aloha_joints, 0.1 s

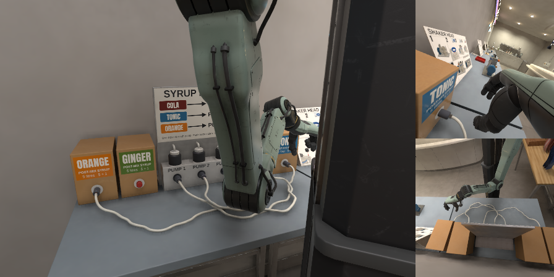R joints 94 16 105 -28 -75 51, -46 -625 152, -2 -37 -93, -80 -55 24, 55, tips 19 19 149, 31 93 150, 8 93 150, -13 48 79. Torso joints 701. Base. Camera -39 344 438, 37 -89 -26, -92 -38 -1
[1.646, 0.275, 1.840, -0.485, -1.307, 0.882, 0.48, 0.019, 0.019, 0.149, 0.031, 0.093, 0.150, 0.008, 0.093, 0.150, -0.013, 0.048, 0.079, 0.701, 0.000, 0.000, 0.000]

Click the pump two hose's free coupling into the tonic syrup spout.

[1.661, 0.263, 1.881, -0.475, -1.322, 0.854, 0.48, 0.020, 0.018, 0.148, 0.031, 0.094, 0.150, 0.008, 0.094, 0.150, -0.013, 0.049, 0.079, 0.701, 0.000, 0.000, 0.000]
